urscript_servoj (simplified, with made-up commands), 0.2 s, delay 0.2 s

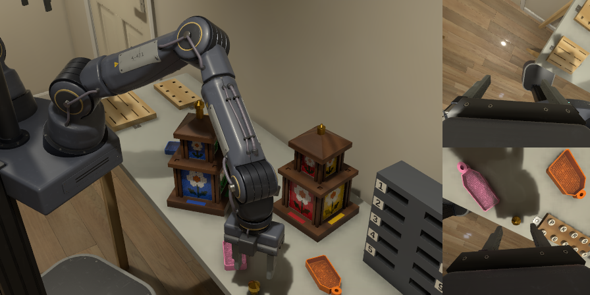R joints 67 48 -51 75 48 57 -135, 11 -714 75, 0 0 -100, 20 -98 0, 60. L joints 6 8 -10 93 -19 74 -12, 400 382 334, 0 0 -100, 0 -100 0, 110. Torso joints 582. Base. Camera -635 -1119 885, 67 49 -56, 57 -82 -4
right: servoj([1.1766, 0.8300, -0.8981, 1.3098, 0.8423, 1.0019, -2.3606])
right: rq_move(116)
left: servoj([0.1073, 0.1395, -0.1813, 1.6306, -0.3234, 1.2877, -0.2077])
left: rq_move(0)
set_torso([0.582])
set_base([0.000, 0.000, 0.0000])

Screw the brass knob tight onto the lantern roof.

right: servoj([1.1822, 0.8430, -0.8890, 1.3064, 0.8492, 0.9906, -2.3626])
set_base([0.000, 0.000, 0.0002])
